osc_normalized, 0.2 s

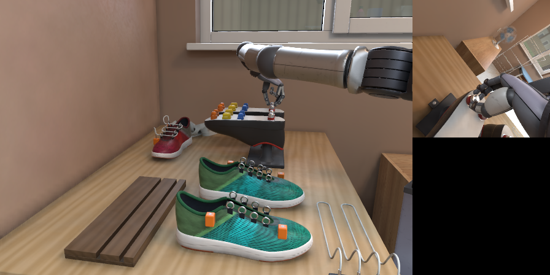R -145 -611 175, 0 0 -100, -61 79 0, 13, tips 13 25 104, 21 50 105, 5 50 106, -9 36 47. Base. Camera 855 112 382, -66 -70 -27, -73 68 0

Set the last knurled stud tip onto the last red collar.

[-0.002, 0.000, -0.003, 0.002, -0.001, 0.231, 0.59, -0.002, -0.023, 0.001, 0.001, 0.019, 0.001, 0.001, 0.020, 0.002, 0.000, 0.000, 0.000, 0.000, 0.000, 0.000]
